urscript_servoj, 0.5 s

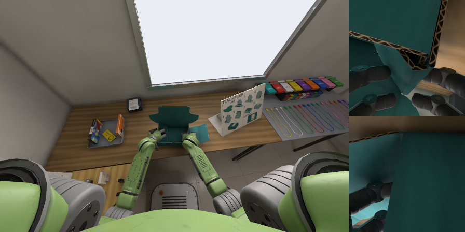R joints -21 -38 58 61 -7 -58 -45, 491 -118 20, 60 -8 -80, 1 100 -9, 0, tips 19 -9 130, 18 5 130, -18 8 130, -18 -7 130. L joints -13 -29 25 95 13 -49 -57, 508 100 69, 73 -17 -66, -2 96 -27, 28, tips 18 19 130, 18 -25 130, -18 -19 131, -18 14 131. Torso joints 779. Base. Camera 102 -2 835, 57 -1 -82, -2 -100 0
servoj([-0.3644, -0.6718, 1.0088, 1.0693, -0.1212, -1.0068, -0.7823]) # right
rq_move(255) # right
set_thumb([0.019, -0.009, 0.130]) # right
set_index([0.018, 0.005, 0.130]) # right
set_middle([-0.018, 0.008, 0.130]) # right
set_ring([-0.018, -0.007, 0.130]) # right
servoj([-0.2188, -0.5000, 0.4312, 1.6503, 0.2340, -0.8476, -0.9989]) # left
rq_move(199) # left
set_thumb([0.018, 0.019, 0.130]) # left
set_index([0.018, -0.025, 0.130]) # left
set_middle([-0.018, -0.019, 0.131]) # left
set_ring([-0.018, 0.014, 0.131]) # left
set_torso([0.779])
set_base([0.000, 0.000, 0.0000])

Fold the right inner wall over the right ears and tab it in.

servoj([-0.3674, -0.6651, 1.0032, 1.0630, -0.1290, -1.0044, -0.7802]) # right
set_thumb([0.019, 0.001, 0.122]) # right
set_index([0.017, -0.009, 0.121]) # right
set_middle([-0.019, -0.008, 0.120]) # right
set_ring([-0.019, 0.013, 0.114]) # right
servoj([-0.1610, -0.4650, 0.4342, 1.6055, 0.3904, -0.9072, -1.0873]) # left
rq_move(202) # left
set_thumb([0.018, 0.018, 0.130]) # left
set_index([0.018, -0.024, 0.130]) # left
set_ring([-0.018, 0.014, 0.132]) # left
set_base([0.000, 0.000, 0.0001])
